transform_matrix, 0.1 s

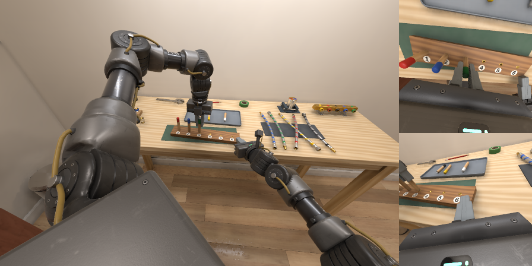R 593 353 33, 45 83 -33, 88 -47 0, 0. L 496 527 78, 0 0 -100, 59 -81 0, 13. Camera 104 64 535, 49 58 -65, 76 -65 0
right matrix: 0.158 0.880 0.447 0.593 0.286 -0.474 0.833 0.353 0.945 -0.004 -0.327 0.033; gripper: 0.000
left matrix: 0.808 0.590 -0.001 0.496 0.590 -0.808 0.000 0.527 -0.001 0.000 -1.000 0.078; gripper: 0.013

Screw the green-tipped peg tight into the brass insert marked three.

right matrix: 0.166 0.880 0.445 0.594 0.302 -0.475 0.826 0.353 0.939 -0.003 -0.345 0.026
left matrix: 0.991 0.137 -0.002 0.498 0.137 -0.991 -0.001 0.528 -0.002 0.001 -1.000 0.077; gripper: 0.009
